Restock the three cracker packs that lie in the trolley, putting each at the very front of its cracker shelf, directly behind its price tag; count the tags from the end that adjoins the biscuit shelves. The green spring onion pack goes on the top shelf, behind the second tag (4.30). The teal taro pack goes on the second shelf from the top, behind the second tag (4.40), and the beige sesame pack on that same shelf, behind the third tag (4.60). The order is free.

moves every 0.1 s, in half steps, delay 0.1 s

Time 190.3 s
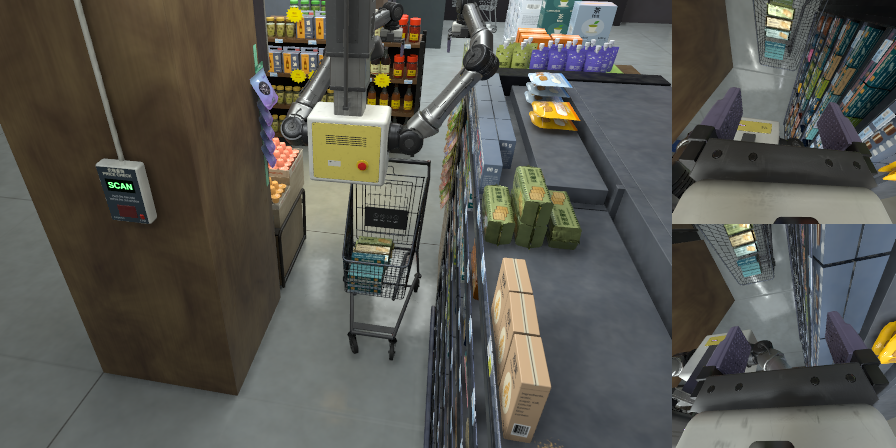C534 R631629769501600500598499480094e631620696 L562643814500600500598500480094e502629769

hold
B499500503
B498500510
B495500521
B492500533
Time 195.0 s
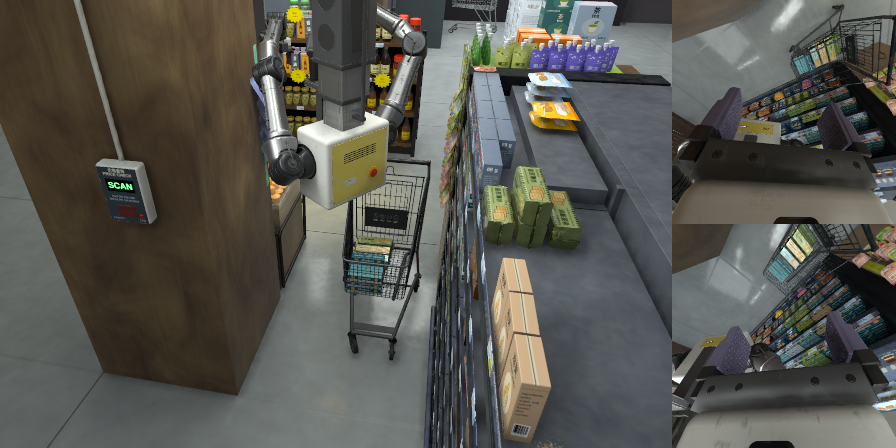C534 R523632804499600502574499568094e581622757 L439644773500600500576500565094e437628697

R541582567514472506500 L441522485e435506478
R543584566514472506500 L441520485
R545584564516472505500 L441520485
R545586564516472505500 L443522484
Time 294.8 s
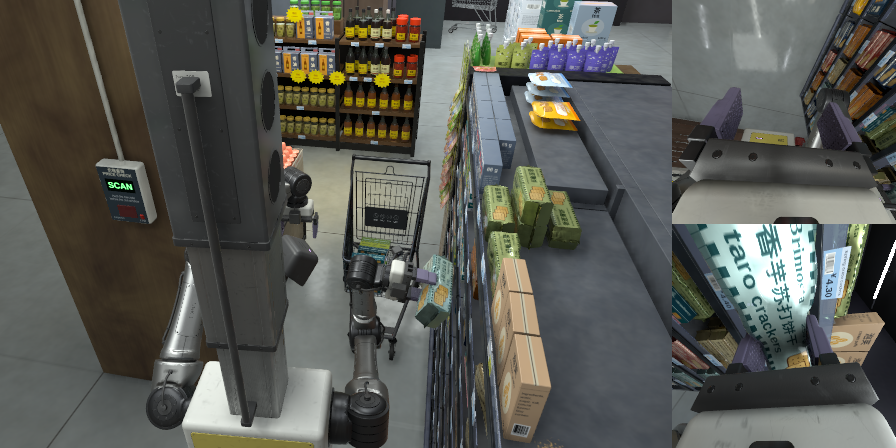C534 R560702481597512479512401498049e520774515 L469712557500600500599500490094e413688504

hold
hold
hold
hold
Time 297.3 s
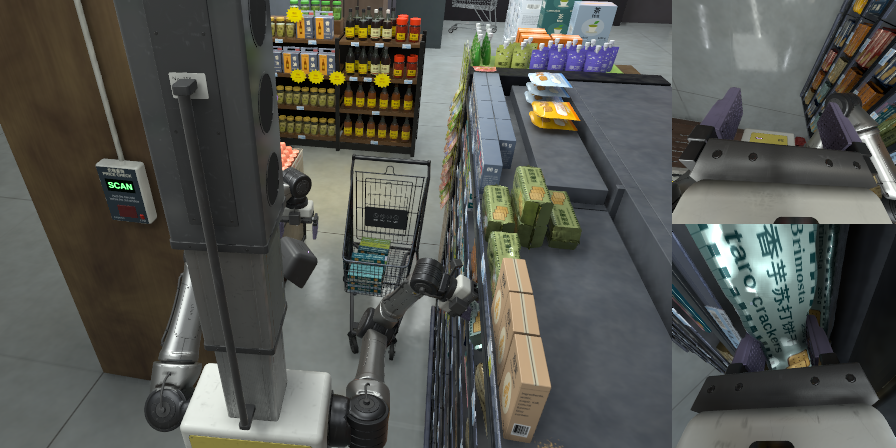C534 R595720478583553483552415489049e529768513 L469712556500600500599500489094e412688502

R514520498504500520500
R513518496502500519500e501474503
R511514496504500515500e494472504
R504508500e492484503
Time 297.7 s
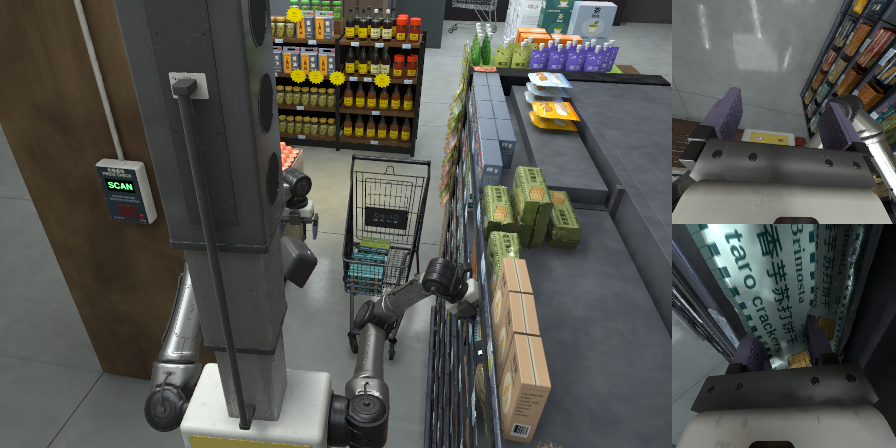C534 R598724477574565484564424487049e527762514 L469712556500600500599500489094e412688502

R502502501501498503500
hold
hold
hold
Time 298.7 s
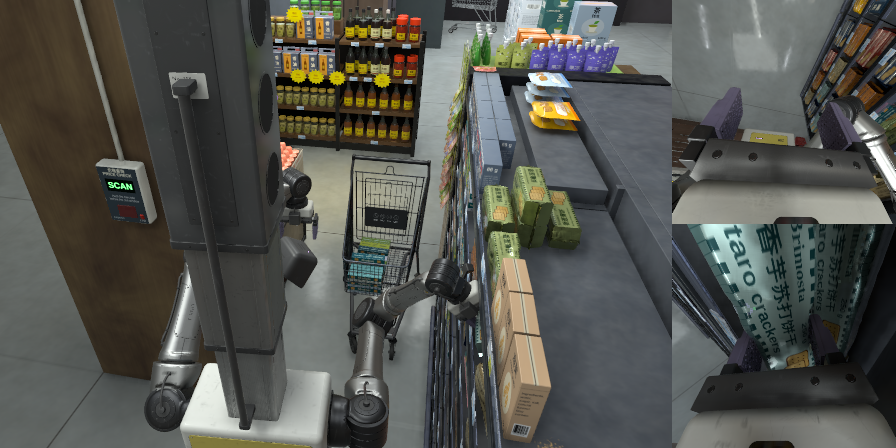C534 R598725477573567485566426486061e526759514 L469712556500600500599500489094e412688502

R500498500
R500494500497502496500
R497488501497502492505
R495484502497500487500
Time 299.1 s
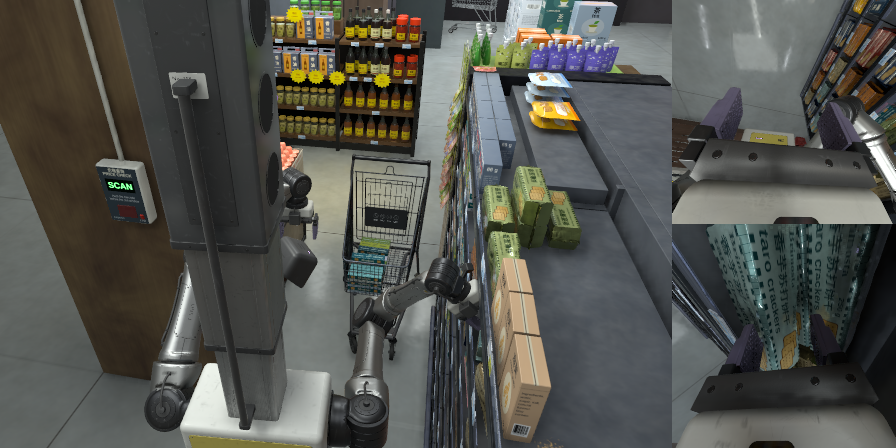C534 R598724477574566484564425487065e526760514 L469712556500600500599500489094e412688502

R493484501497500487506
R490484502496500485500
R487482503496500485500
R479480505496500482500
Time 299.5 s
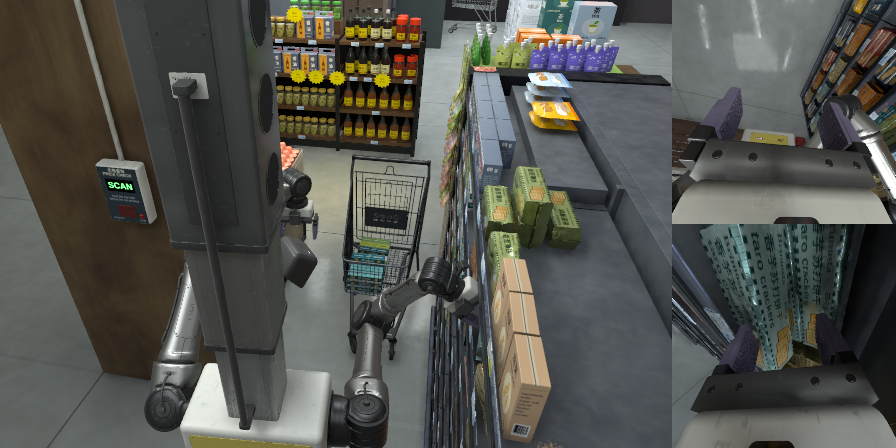C534 R597721477580558483556418488071e525762514 L469712556500600500599500489094e412688502

R470476507496500480500
R460478509497500483500
R452478512497500487500
R435472514497500487500
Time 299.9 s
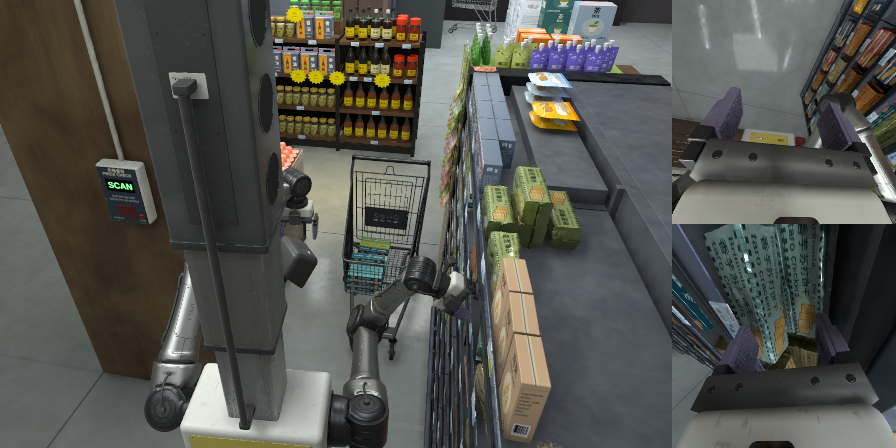C534 R590716479586547482546412491071e521766514 L469712556500600500599500489094e412688502

R418466517497500487500
R411464518497500487500
R415466518497500487500e454508497
R432472515496502489500
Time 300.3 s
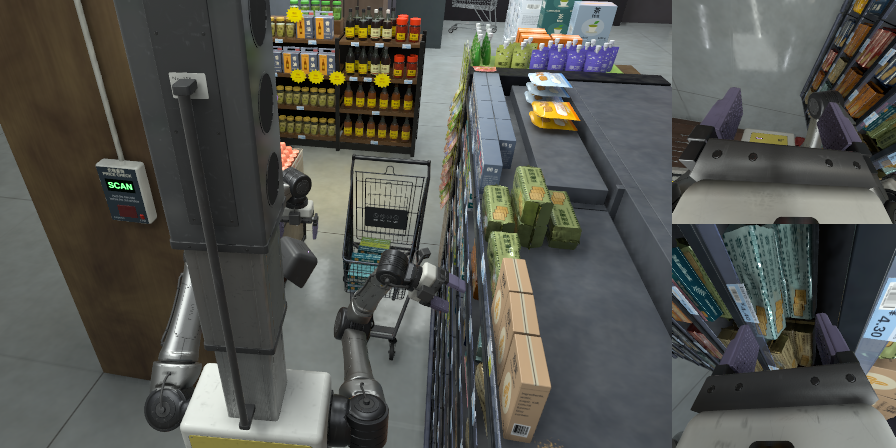C534 R573709482590539481538408492071e510767514 L469712556500600500599500489094e412688502

R454480511497502492500
R478490504
hold
R500500500
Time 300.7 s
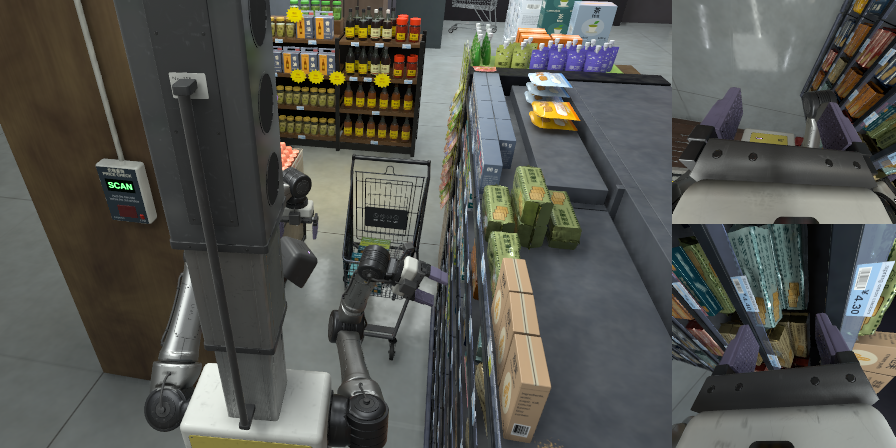C534 R565706484592534480533406493071e505768513 L469712556500600500599500489094e412688502

hold
hold
hold
hold
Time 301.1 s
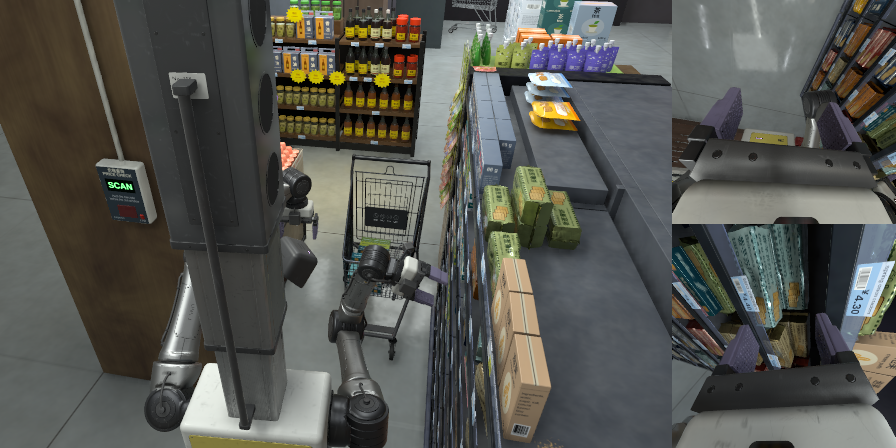C534 R565706484592534480533406493071e505768513 L469712556500600500599500489094e412688502

hold
hold
hold
hold
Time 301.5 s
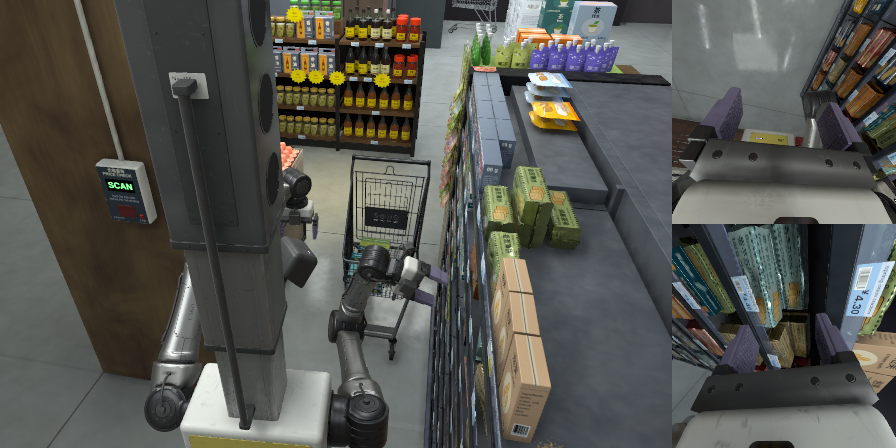C534 R565706484592534480533406493071e505768513 L469712556500600500599500489094e412688502

done
